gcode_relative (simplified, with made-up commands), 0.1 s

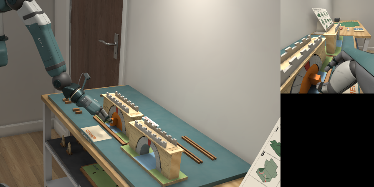R 463 561 77, -10 69 -71, 99 14 -1, 20, tips 15 22 124, 15 71 125, 6 43 74. Base. Camera 1858 129 732, -87 35 -35, 35 93 7

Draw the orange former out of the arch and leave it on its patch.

G91 G1 X-1.0 Y6.3 Z-6.0 A0.0 B0.0 C0.5 S20.3
